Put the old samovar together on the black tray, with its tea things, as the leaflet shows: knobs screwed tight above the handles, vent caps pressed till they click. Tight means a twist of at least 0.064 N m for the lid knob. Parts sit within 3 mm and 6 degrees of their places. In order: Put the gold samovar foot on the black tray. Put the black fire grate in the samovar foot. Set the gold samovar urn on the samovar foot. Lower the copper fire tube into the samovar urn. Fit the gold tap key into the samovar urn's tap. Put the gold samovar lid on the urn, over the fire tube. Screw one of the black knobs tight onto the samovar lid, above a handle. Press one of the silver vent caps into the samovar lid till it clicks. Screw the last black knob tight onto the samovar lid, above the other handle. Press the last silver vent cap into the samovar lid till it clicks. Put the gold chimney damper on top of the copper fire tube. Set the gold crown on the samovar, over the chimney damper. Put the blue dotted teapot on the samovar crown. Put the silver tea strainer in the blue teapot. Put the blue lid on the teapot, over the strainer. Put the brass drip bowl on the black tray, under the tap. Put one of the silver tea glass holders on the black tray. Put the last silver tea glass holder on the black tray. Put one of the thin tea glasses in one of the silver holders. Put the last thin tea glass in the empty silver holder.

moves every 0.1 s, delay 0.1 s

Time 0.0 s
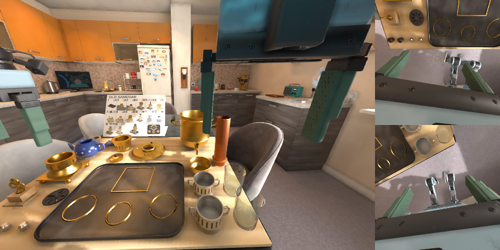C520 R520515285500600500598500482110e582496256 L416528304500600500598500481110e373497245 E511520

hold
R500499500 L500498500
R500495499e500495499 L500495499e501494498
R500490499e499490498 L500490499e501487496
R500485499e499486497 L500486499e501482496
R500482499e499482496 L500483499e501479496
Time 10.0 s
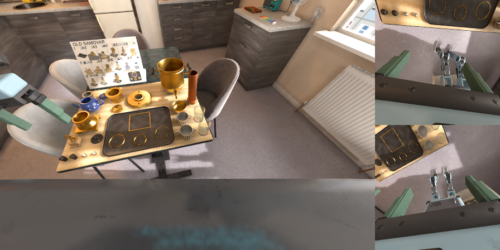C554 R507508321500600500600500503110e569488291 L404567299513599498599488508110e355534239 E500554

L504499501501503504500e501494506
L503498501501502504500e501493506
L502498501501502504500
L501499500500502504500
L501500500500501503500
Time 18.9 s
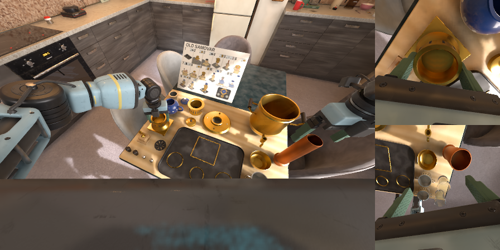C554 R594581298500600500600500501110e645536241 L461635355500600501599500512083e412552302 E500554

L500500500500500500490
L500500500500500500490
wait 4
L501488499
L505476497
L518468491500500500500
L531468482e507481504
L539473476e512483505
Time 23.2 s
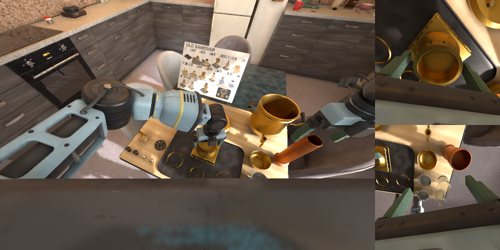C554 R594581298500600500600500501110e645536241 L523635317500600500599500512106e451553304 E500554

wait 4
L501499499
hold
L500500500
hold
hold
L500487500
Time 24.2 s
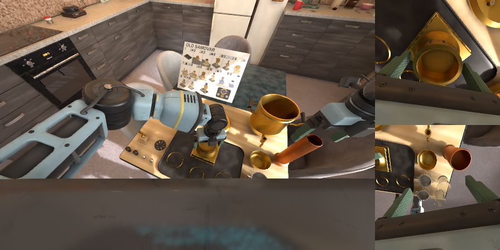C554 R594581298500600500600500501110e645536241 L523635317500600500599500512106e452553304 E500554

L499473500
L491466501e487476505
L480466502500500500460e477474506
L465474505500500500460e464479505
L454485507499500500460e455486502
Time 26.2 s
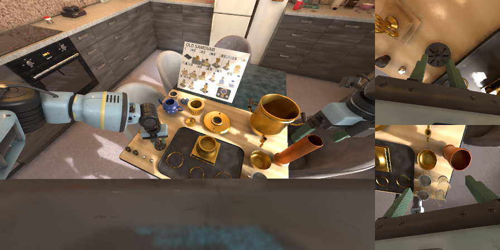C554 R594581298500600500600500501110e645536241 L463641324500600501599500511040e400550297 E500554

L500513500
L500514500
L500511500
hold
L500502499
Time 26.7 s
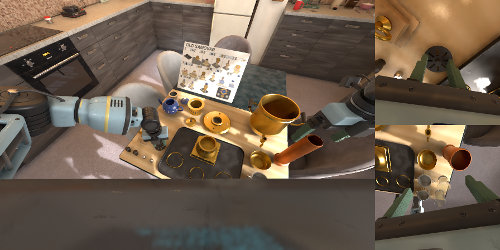C554 R594581298500600500600500501110e645536241 L463646324500600501599500512040e401553297 E500554

hold
L500500500499500500460
hold
hold
hold
hold
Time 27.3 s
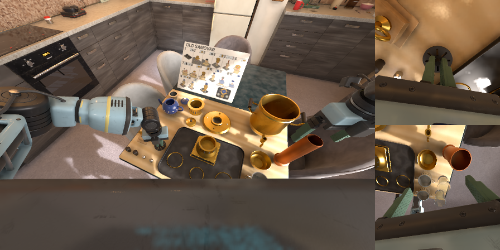C554 R594581298500600500600500501110e645536241 L463646324500600500599500512011e401553297 E500554

hold
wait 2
L501487500
L503474500e496483501
L512463499e502478503
L523460497e510479506
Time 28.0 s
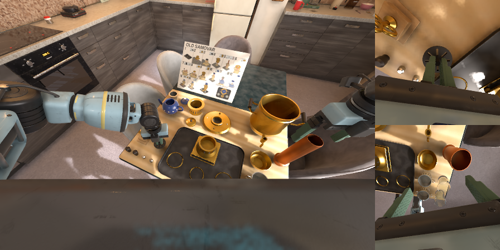C554 R594581298500600500600500501110e645536241 L464639324500600500599500512011e401550298 E500554

L534461497500500500500e519481509
L539468496e526485511
L544471496e532487512
L546476495e536491511
L548480494e539493509
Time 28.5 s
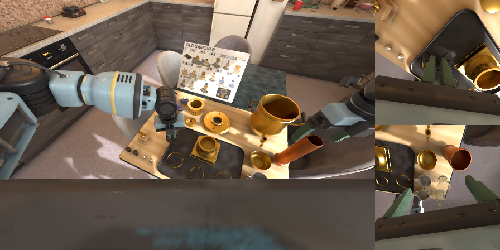C554 R594581298500600500600500501110e645536241 L485620322499600500599501512011e412540303 E500554

L549483494e542495507
L551489494e545499505
L551495494e547502503
L549505494e547508500
L544515494e543514497
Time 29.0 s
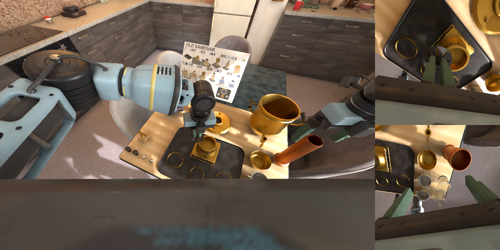C554 R594581298500600500600500501110e645536241 L512614319499600500599501512011e436538307 E500554

L530521496e530515496
L513522498
L503514500
hold
L500501500
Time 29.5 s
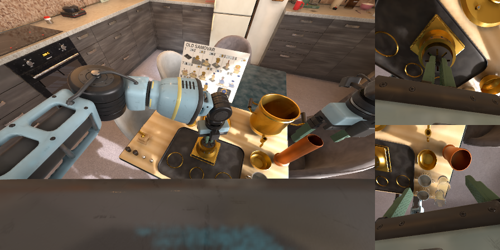C554 R594581298500600500600500501110e645536241 L523623317500600500599500512011e450545305 E500554

hold
hold
L499504499501500500500
L499509499
L499511499
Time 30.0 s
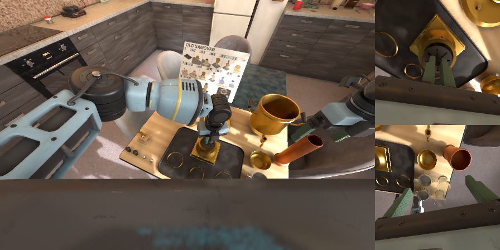C554 R594581298500600500600500501110e645536241 L523625317499600501599500512011e450546305 E500554

L499511500
L500514500
L500517500
L500513500
L500509500
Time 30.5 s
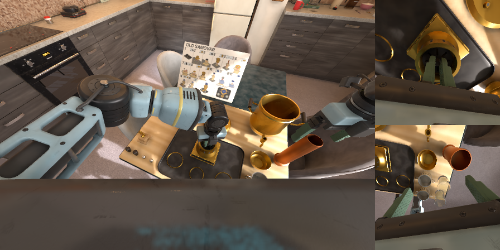C554 R594581298500600500600500501110e645536241 L523632317499600501599500512011e451551305 E500554

L500504500
hold
hold
L500502500500500500514
L500502500500500500512
hold
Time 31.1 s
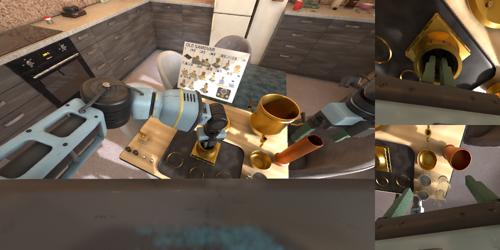C554 R594581298500600500600500501110e645536241 L523634317500600501599500512018e451552305 E500554

hold
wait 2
R504496510500508500500 L499487500
R509491521500518500460 L496473499e493480504
R513489532500526500460 L486464498500501500500
R517490539500532500460 L475462496
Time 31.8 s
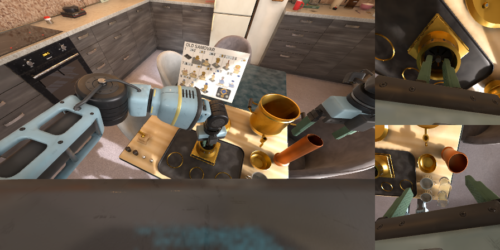C554 R596579303500600500599500488103e644535243 L522628317500600501599500512023e450548305 E500554

R519495543500534500460 L465464495500501500500
R520502543501534500461 L460468494e457476501
R520512541501535499500e492495522 L457472493499501500500e456477497
R519521537501535499500e491497521 L456474492499502500500e454480494
R515531528501534499500 L455476492e453483491
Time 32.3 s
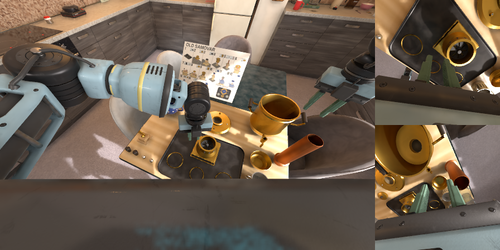C554 R604577323499600500577501436038e640531256 L506611314500600502599500510023e429534306 E500554

R511539517501530499500 L453479492e453486488
R507536508501518500500 L452479492499501500500e453487484
R503530502501507500500 L452481491e452488480
R500517500 L451482491499501501500
L451483491499501501500
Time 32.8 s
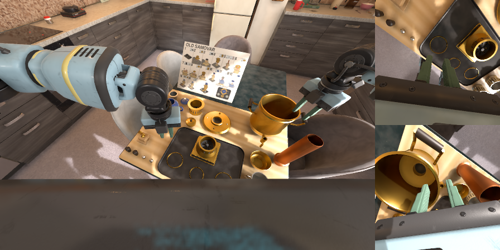C554 R610596334500600501537500407035e638535262 L477598309501600501600499508023e402526298 E500554

L451485492
L450486492499502500500
L450487491e459499462
L450487491500501501500e461500459
L450488491500501501500e464502456
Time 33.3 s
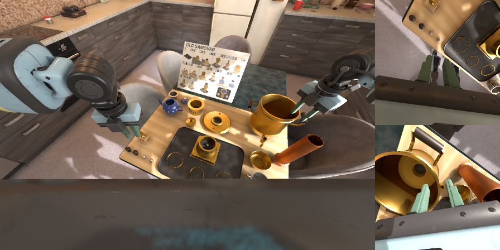C554 R610597334500600501537501407035e638535262 L450589304501600500600499505023e377525279 E500554

L450489491
R500501500 L449491492499501500500
L449492492
L449492491500501501500
L451493491
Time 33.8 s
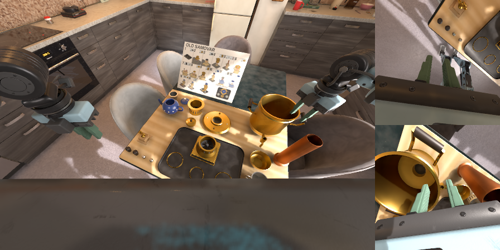C554 R610598335500600501537501407035e638535262 L423584299501600500600499503023e360530253 E500554

L460496493500501501500
L471498495
L485500498
L495500500
hold
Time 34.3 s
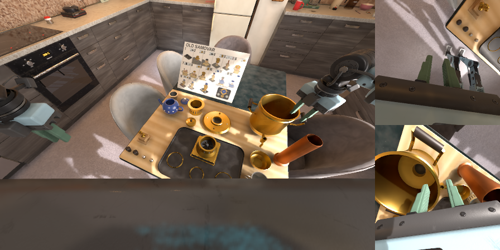C554 R610598335500600501537501407035e638535262 L404582295500600500600500502023e355536236 E500554

hold
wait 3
R500500499
hold
hold
hold
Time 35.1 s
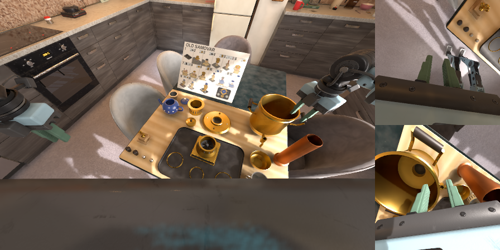C554 R610598334500600501537501407035e638535262 L404581295500600500600500502023e355536236 E500554

R499505501500499500500
R498510501
R498515501
R499518501500500501500
R500524500
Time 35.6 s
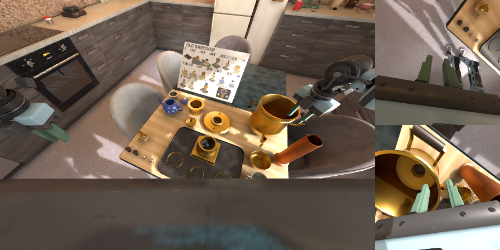C554 R609603335500600501538501407035e638536263 L404581295500600500600500502023e355536236 E500554

R500529499
R500529500
R500526500
R500520500
R500513500
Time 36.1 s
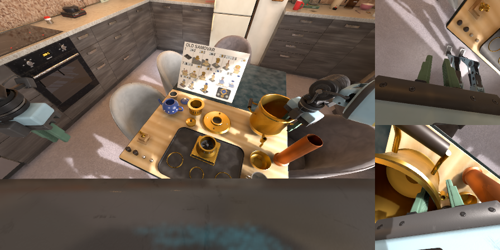C554 R609617335499600501538501407035e637541265 L404581295500600500600500502023e355536236 E500554

R500506500
hold
hold
R500500500500499499465
hold
R500500500500500500500
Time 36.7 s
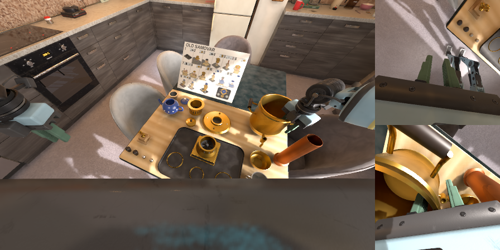C554 R609620335500600501538501408035e636542265 L404581295500600500600500502023e355536236 E500554

hold
hold
hold
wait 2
R499486500
R496472499
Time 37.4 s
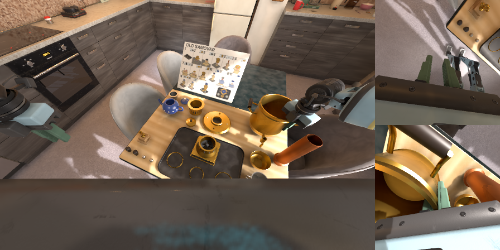C554 R609620335500600501538501408005e636542265 L404581295500600500600500502023e355536236 E500554

R483459498
R469450493e504485492
R460454487e502484495
R456462486e501488497
R454469485503500502500e497490504
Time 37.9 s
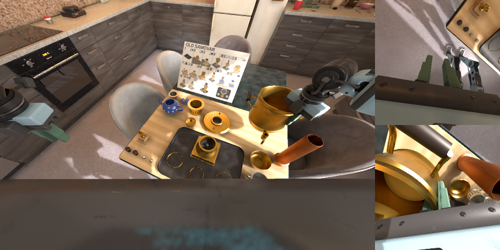C554 R599601330502600498538498407005e637536264 L404581295500600500600500502023e355536236 E500554

R452471484e496490506
R451473483e494490509
R450475483e491490513
R450479482e489490516
R449481482e485487519
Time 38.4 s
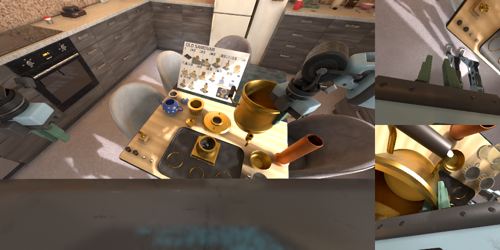C554 R574589319502600498537498407005e632530271 L404581295500600500600500502023e355536236 E500554

R449484481e482487521
R449487481e478486523
R449493480e475489525
R449497480e469491527
R451506481e466496527
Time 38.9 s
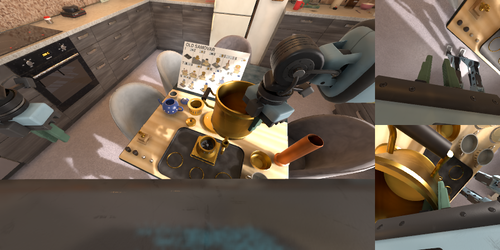C554 R546583307502600498538497407005e619524285 L404581295500600500600500502023e355536236 E500554

R458516482e468501524
R474523488503500501500e477508517
R489522496e491509508
R498512500e499506502
R500501501e502501499
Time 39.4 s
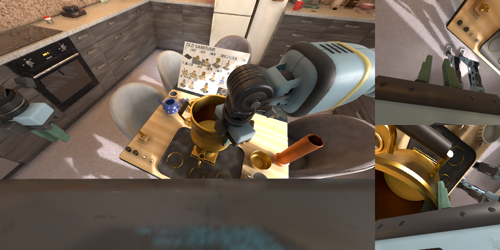C554 R529593299502600498538498407005e604526296 L404581295500600500600500502023e355536236 E500554

Re502498498
hold
R500497500504500502500
R501500500506500503500
R501503499507499503500
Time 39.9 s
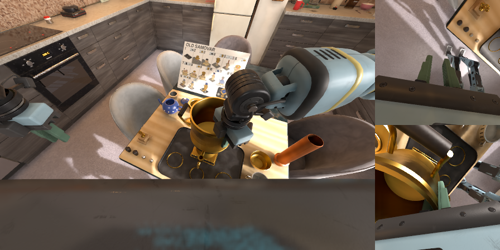C554 R529594299501600499538499407005e604527296 L404581295500600500600500502023e355536236 E500554

R501505499e501501498
R500505500504500502500e500502499
R500505501e500503499
R500505500503500501500e501503499
R500503500502500501500e497502500 L500499500500500500500
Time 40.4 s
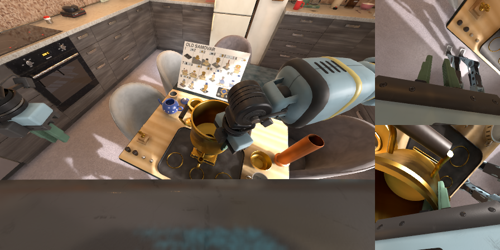C554 R529599298499600503538503408005e606529296 L404581295500600500600500502023e355536236 E500554

R500503499500500500500e499502500
Re499501501
R500497500
hold
hold
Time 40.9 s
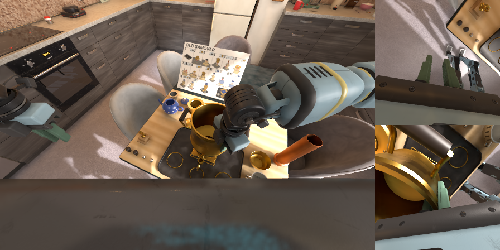C554 R529602299500600501538501408005e605531297 L404582296500600500600500502023e355536236 E500554

R500500500500500500525
hold
R500501500
L500500500
hold
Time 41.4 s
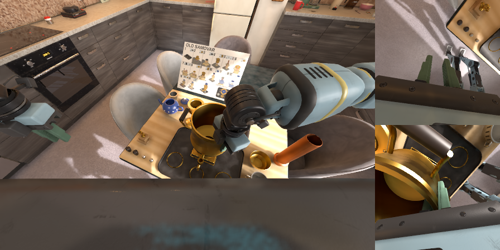C554 R529602299500600501538501408005e605531297 L404582296500600500600500502023e355536237 E500554

hold
hold
hold
hold
hold
R500486500
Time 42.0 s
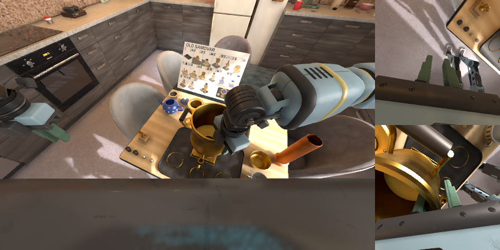C554 R529602299500600501538501408030e605531297 L404582296500600500600500502023e355536236 E500554

R500472500
R500464500e501477495
R500462499
R503459500500498500500
R509460501499494500500
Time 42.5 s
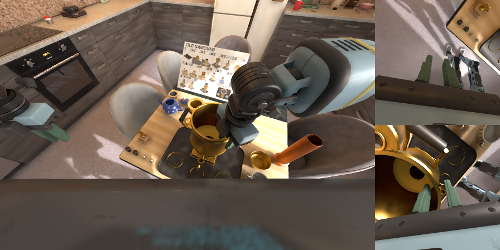C554 R529588298500600501538501408030e606523295 L404581295500600500600500502023e355536236 E500554

R525466502499489500500
R540474502499484500540
R550482502500482499540e539503465
R553489502500482499540e538508462
R553494503500482500538e537514459
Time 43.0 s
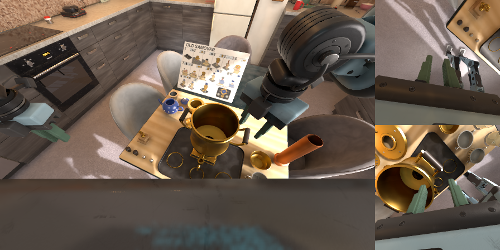C554 R545571300500600501558501419053e621519282 L404581295500600500600500502023e355536236 E500554

R554498503499482499500e532516460
R555502503500482499500e527516459
R554505503500482499500
R554507503500482499500
R553510503500482499500
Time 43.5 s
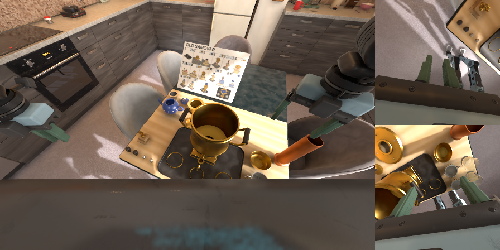C554 R575570302500600501582501443091e638528259 L404581295500600500600500502023e355536236 E500554

R552515503500482499500
R551519503500482499500
R547525502500482499500
R540531502500483499500
R525531501500488499500
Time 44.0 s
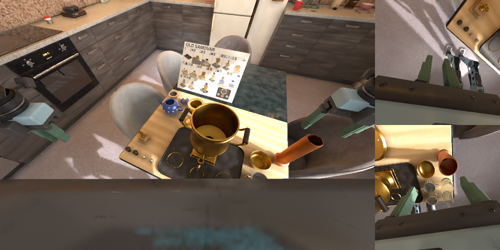C554 R603579304500600501597500475091e645537240 L404581295500600500600500502023e355536236 E500554

R510527500500494500500
R502516500
hold
hold
hold
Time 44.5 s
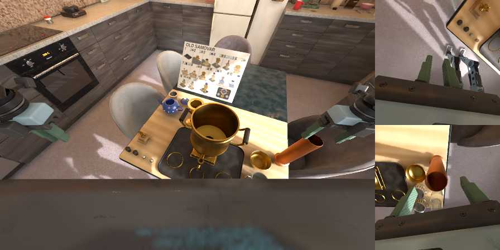C554 R610590304500600501599500486091e646539236 L404581295500600500600500502023e355536236 E500554

R499508502
R498517503500499500500
R499522501
R500523500
R500519500
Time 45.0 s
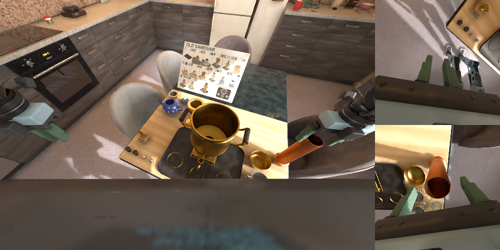C554 R609598305500600501599500487091e646540236 L404581295500600500600500502023e355536236 E500554

R500513500
R500506500501500499500
R500502500
R500500500500500500500
R500500500500500500460
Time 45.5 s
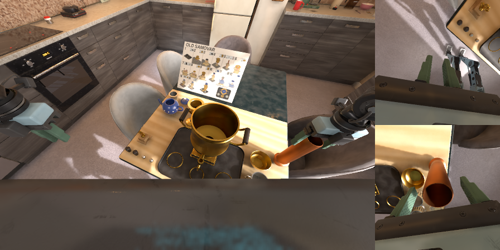C554 R609603305501600501599500487091e646541237 L404581295500600500600500502023e355536236 E500554

R500500500500500500460
R500500500500500500460
R500500500500500500460
R500500500500500500460
R500500500500500500490
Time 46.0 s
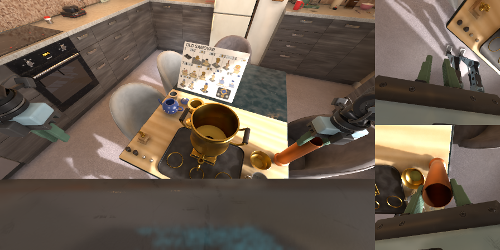C554 R609603305500600501599500487052e646541237 L404581295500600500600500502023e355536236 E500554

R500500500500500500490
R500500500500500500490
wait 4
R500486500
R501471502
R500458506
R497449508
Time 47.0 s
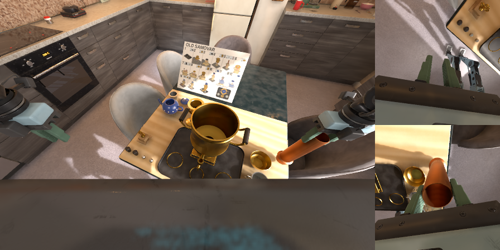C554 R609595305500600501599500487051e646540236 L404581295500600500600500502023e355536236 E500554

R491446510e498488517
R485448510500500500500e496484522
R479450510e494483525
R474454509e492482528
R469456508e489480529
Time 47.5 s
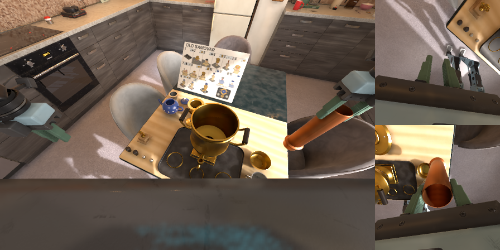C554 R602567310500600501599500487051e644533246 L404582295500600500600500502023e355536236 E500554

R465458508e488479530
R462460508e484478529
R460464507e481476530
R457466506e478474529
R455469506e476470525
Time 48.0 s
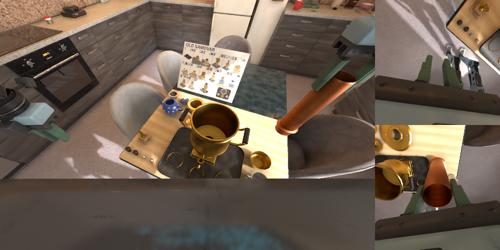C554 R581545314500600501599500487051e635521263 L404581295500600500600500502023e355536236 E500554

R454471505e473467522
R452473505e470469522
R451478505
R450480505
R449484504
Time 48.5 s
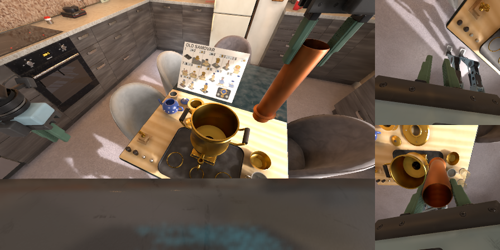C554 R555531316501600500599499487051e619505277 L404582296500600500600500502023e355536236 E500554

R447487503501500501500e462480518
R446493502e461482516
R449501502e462489517
R459517502e472500516
R472532502e485508513
